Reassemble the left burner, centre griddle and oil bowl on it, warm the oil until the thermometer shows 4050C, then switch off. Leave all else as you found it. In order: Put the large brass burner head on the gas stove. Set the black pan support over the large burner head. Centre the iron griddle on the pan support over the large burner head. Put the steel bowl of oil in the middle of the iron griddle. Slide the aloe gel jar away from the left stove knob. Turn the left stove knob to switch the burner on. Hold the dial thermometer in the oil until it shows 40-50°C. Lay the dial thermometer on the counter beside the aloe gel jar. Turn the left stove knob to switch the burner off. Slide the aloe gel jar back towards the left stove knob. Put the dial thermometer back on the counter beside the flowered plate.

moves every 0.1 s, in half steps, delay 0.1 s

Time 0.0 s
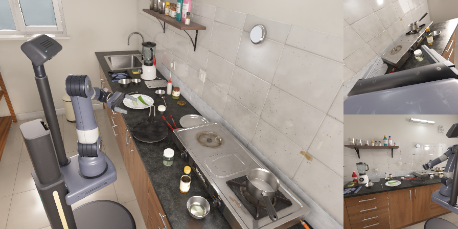C531 R455658527593511466464519408110e405607477

hold
E510498
E534494
E568487
E599481
E619477
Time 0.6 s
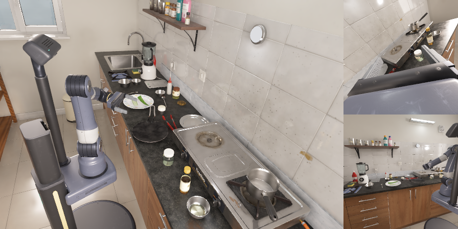C531 R455658527593511466464519408110e405607477

R501500498 E622477
E608480
E579485
hold
hold
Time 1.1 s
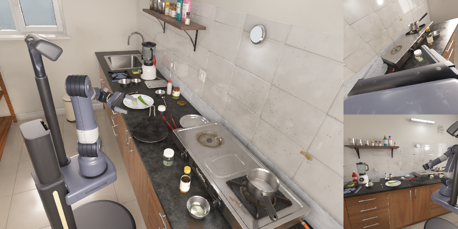C531 R455658527593511466464519408110e405607477

hold
hold
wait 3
B500502499
B501510494
B503521487
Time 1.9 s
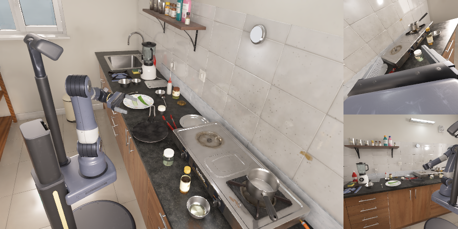C531 R455658527593511466464519408110e404607477

R499500504 B504533480
B506542475
B507551470
B508557466
B509561463
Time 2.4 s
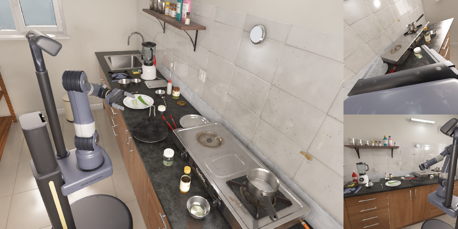C531 R448658540590511457456519412110e392607497

B510564461
B509564462
B509562463
B509559464
B507551469
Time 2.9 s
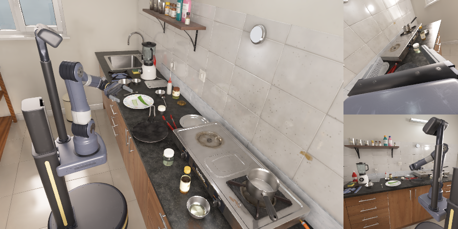C531 R439658562583511445444519419110e378607527

B506544473
B505533480
B503524485
B501512492
hold
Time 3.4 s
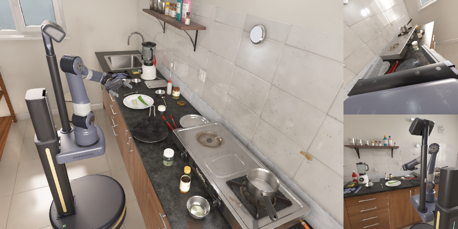C531 R437658574578511438437519424110e373607542

hold
hold
hold
R522510518500494504482
R545520540500486509500
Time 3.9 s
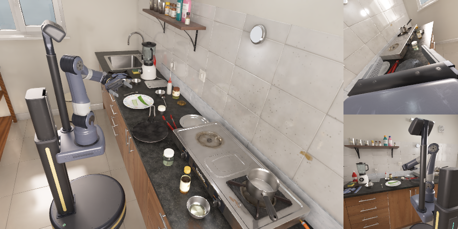C531 R436658574578511438437519424110e373607542

R563528556498480512500
R574534566497476514500
R577536573497476514500
R577536573499476515500
R577536573499474515500
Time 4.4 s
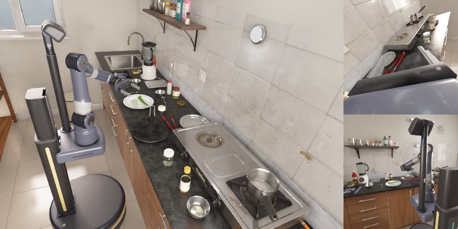C531 R455667592586520454451510413092e379607557

R575536572499474515500
R577538573499474515500
R575536572499474515500
R574536573499474515500
R574536573499474515500
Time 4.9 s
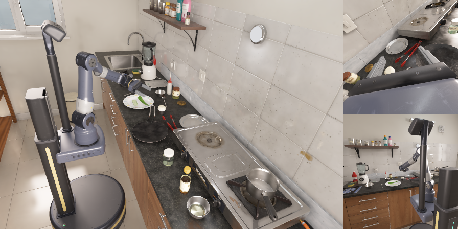C531 R476676611591532474471503404092e388610569

R573536571499474515500
R573536571499474515500
R573534572499474515500
R571534571499474515500
R571534571499474515500
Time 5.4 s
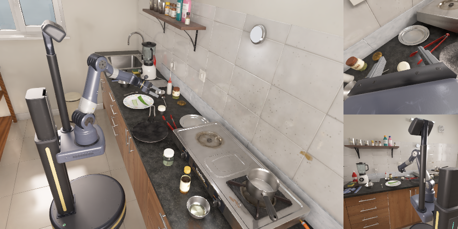C531 R494685629590543492491499400092e398615578

R573536572499474515500
R573534571499474515500
R573534571500474513500
R572534570500476513500
R569534571498476512500
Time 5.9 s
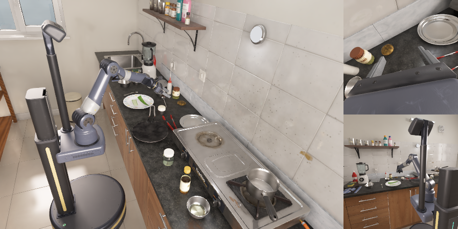C531 R516696651581557513517498401092e417629590

R569532571498474512500
R566530567500476513500
R553524553501480512500
R537518538500486509500
R519506519500492504500
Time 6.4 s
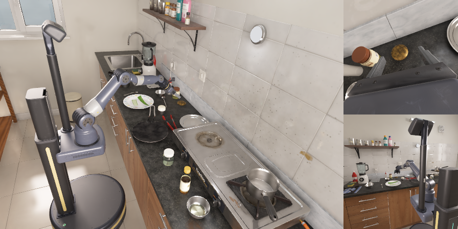C531 R532704668570566527536500407092e431648598

R507502508
hold
hold
hold
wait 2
R498496495
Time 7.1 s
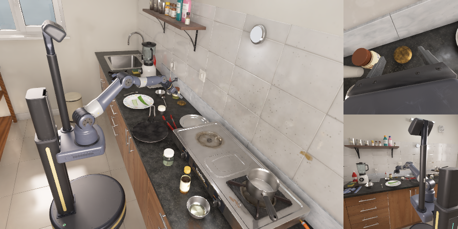C531 R534705671568567528538500408092e432650599

R498494495
hold
hold
hold
R506514501500500500497
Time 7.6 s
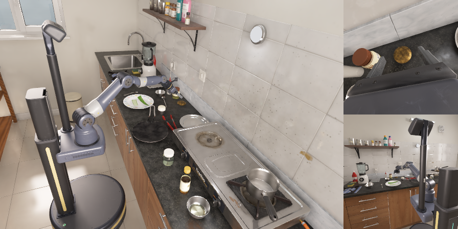C531 R534705670569567528538500408092e432649599

R516530508
R527548514
R529554518
R525554513
R518550509
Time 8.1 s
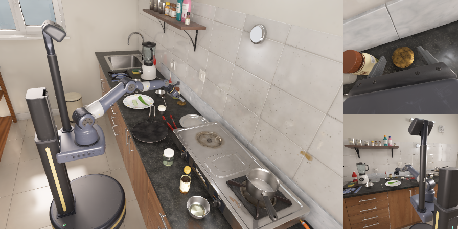C531 R541718674568567528538500408089e438663603

R512540504
R506530501
R504526497
R501520498
R501512498
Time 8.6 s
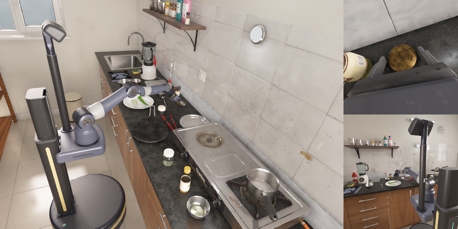C531 R543727675568567528538500408089e440670604

hold
hold
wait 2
R499498497500500500460
R499498497500500500460
R499498497500500500460
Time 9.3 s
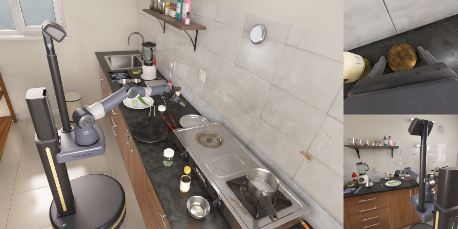C531 R543727676568567528538500408084e440671604

R499496497500500500490
R499496497500500500490
R499496497501500498490
hold
hold
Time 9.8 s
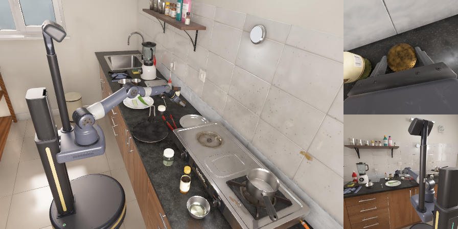C531 R543727676569567528538500408077e440671604

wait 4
E492500
E469500
E436500
E403500
E382500
E378500
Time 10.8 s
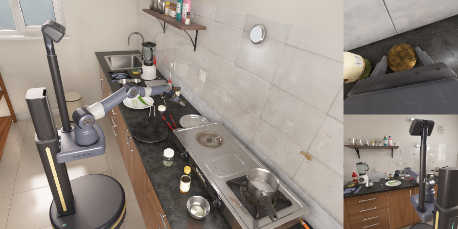C531 R543727676569567528538500408077e440671604

R498498498 E392500
E422500
hold
hold
hold
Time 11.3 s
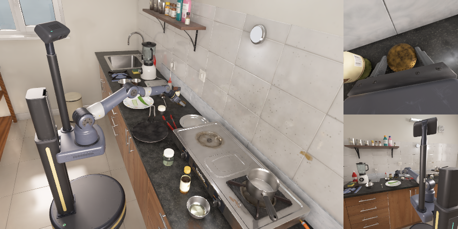C531 R543727676569567528538500408077e440671604

hold
hold
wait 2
R499476496
R498452494
R501438481500502500500
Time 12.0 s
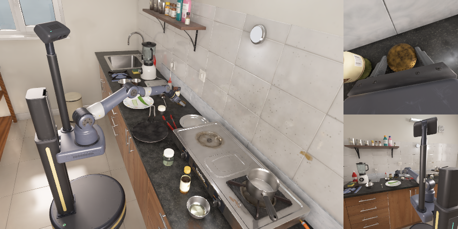C531 R543724675569567528538500408077e440668604

R501442460500506500500
R506452432500512500500
R508464409500516500500
R510476395500516500500
R509476392500516500500
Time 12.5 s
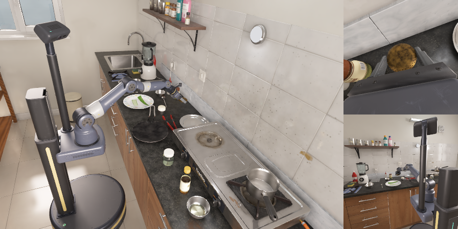C531 R545713659571567522530500405077e438652595

R508476390500518500500
R508474390500518500500
R509476392500518500500
R508476394500518500500
R508476394500518500500
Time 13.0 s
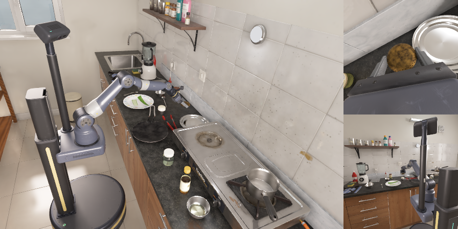C531 R547707630574567510514500401077e435639582

R510476393500518500500
R509476392500518500500
R507476392500518500500
R508476394500518500500
R509476392500518500500
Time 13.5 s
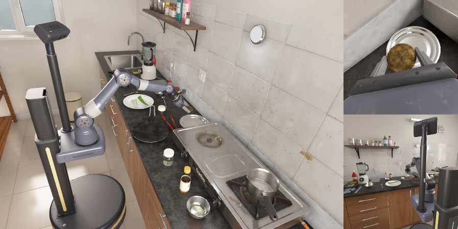C531 R550701601574567498497500400077e434632571

R507480390500518500500
R506480390500518500500
R507486392498518501500
R507488392498518501500
R506492390500520500500
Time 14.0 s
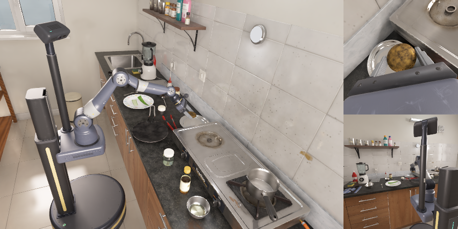C531 R552697575573567487482500402077e433630563

R507494390499518498500
R506494388499518498500
R506496390500518500500
R505498401500518500500
R504502412500516500500
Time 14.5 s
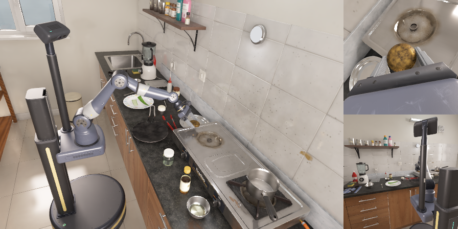C531 R555696542569567473464500407077e436630551

R501506437500510500500
R500512463499506498500
R500510484
hold
R498496499500500500500
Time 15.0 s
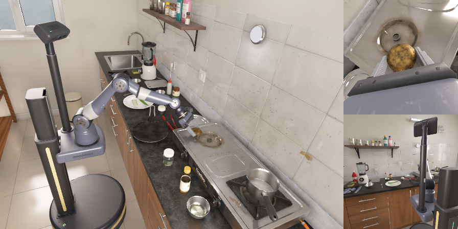C531 R556699530567567468457500410077e437632548

hold
hold
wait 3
R496498501
R497498503
hold
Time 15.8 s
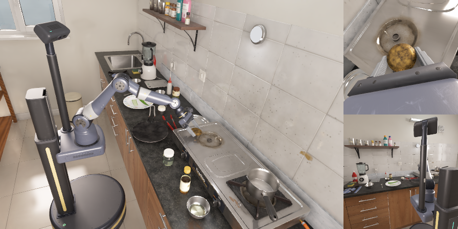C531 R556699530567567468457500410077e437632548

hold
hold
R519500493
R543502484
R563504474
R573504471
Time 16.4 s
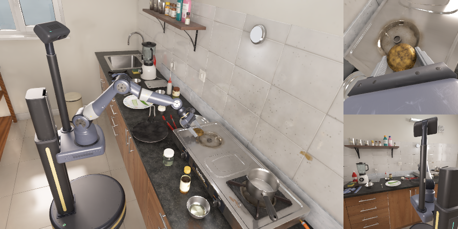C531 R562699529567567468457500410077e444639547

R571506472
R556508478
R535514484
R514520492
R503520497
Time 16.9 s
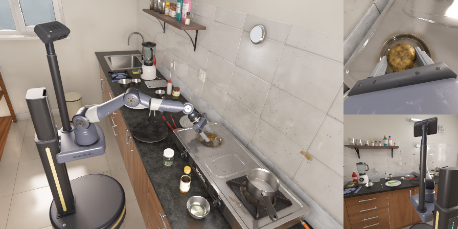C531 R577703523567567469458500409077e455654544

R498516501
hold
R496502501
hold
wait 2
R498502501500500500515
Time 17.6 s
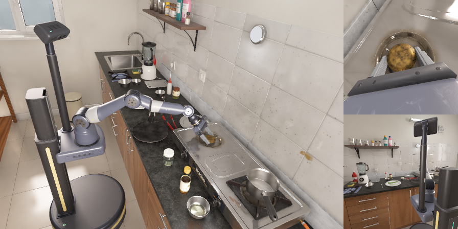C531 R578706523567567468458500409077e455655544

hold
R498502501
hold
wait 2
R493476504
R484450511501500502468
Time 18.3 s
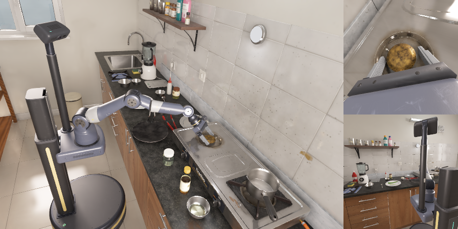C531 R578706522568567469458500409092e455655544

R470436527500496500500
R459446545500492500500
R446466567500488500500
R440486583500484500500
R436496589499480502500
